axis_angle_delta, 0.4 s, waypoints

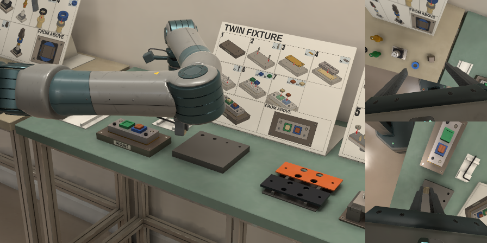R 303 -566 84, 0 0 -100, 98 -19 0, 20. L 671 37 284, 0 0 -100, 0 -100 0, 128. Camera -1098 -820 817, 88 16 -45, 17 -98 -1

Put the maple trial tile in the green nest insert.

right position: 5.3 12.2 0.6; rotation: 0.04 0.01 -1.00 11.1; gripper: 0.0
left position: 0.1 0.0 -0.1; rotation: -0.95 -0.30 -0.04 0.1
